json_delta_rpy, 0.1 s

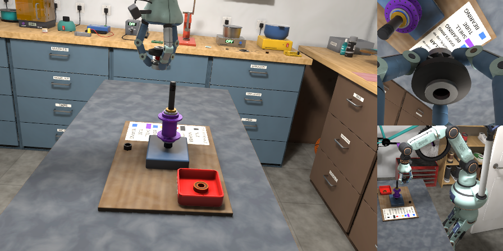R 520 153 1092, -1 -1 -100, -44 90 0, 30, tips 0 -22 146, 19 11 146, -21 12 145. Base. Camera 606 -622 1271, 0 92 -40, 99 4 9

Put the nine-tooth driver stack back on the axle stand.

{"arm": {"position": {"x": 12.2, "y": -15.8, "z": -0.4}, "grip": 0.10}}
